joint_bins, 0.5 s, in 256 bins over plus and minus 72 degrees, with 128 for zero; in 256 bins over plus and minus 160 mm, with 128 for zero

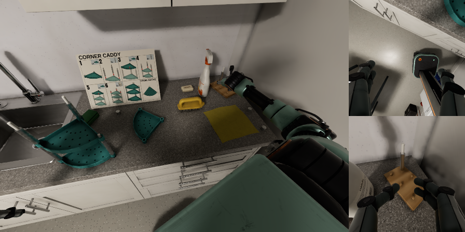R joints 3 62 89 18 -56 139, 560 -693 103, 57 -59 -57, -65 -75 13, 29, tips 0 -24 145, 12 23 146, -12 23 146. L joints -15 129 129 -68 55 -53, 380 351 160, 0 0 -100, 0 -100 0, 126, tips 0 75 145, 12 -74 147, -12 -74 147. Torso joints 744. Base. Head -32 48. Camera 119 -42 594, 57 -35 -74, -53 -85 0

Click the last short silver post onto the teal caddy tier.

163 110 90 137 145 93 61 128 128 128 128 128 128 128 128 128 128 127 128 127 129 128 255 128 128 128 128 128 128 128 128 128 128 128 128 128 128 128
